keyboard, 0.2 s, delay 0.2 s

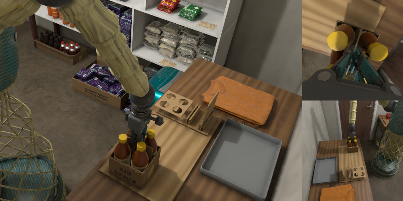R 22 865 759, -1 100 0, -47 -1 -88, 3. Camera 1051, 6 66 75, 100 -9 0

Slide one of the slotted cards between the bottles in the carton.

> z10
